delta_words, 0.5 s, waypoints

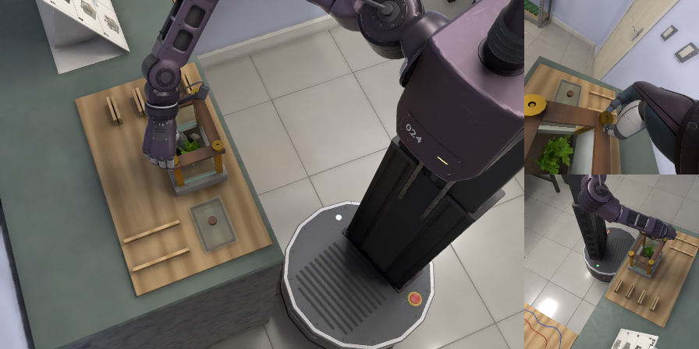R -162 1028 501, 0 100 0, -8 0 -100, 9, tips 6 23 104, 15 53 105, 5 36 59, -8 34 54, -18 34 47. Base. Camera 2066, 2 91 42, 100 -2 0

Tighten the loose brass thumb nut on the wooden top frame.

R left 1 away 1 tipaway 0 open 9t503494501i501506500m500500500r500500500l500500499 B500500500
